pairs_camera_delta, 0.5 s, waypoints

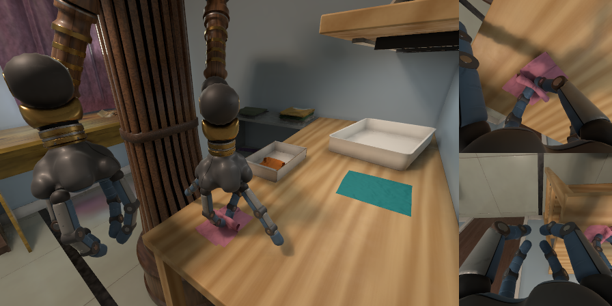R -227 156 390, 23 95 22, 97 -24 0, 33, tips 0 -26 179, 25 0 179, 0 26 179, -26 0 179. L -9 162 533, 4 92 39, 65 -32 69, 6, tips 0 10 179, 145 0 159, 0 -16 179, -146 0 157. Base. Camera 1178, -4 -92 -40

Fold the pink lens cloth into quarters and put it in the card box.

R: grip=-1 thumb thumb_x=+0 thumb_y=+0 thumb_z=+0 index index_x=+0 index_y=+0 index_z=+0 middle middle_x=+0 middle_y=+0 middle_z=+0 ring ring_x=+0 ring_y=+1 ring_z=+1 | L: position x=+0 y=+3 z=+2 rotation rx=+0.1 ry=+0.0 rz=+0.0 grip=-6 thumb thumb_x=+0 thumb_y=-15 thumb_z=-7 index index_x=-8 index_y=+0 index_z=+6 middle middle_x=+0 middle_y=+20 middle_z=-10 ring ring_x=+7 ring_y=+0 ring_z=+6 | base forward=+0 left=+0 turn_left=+0.0
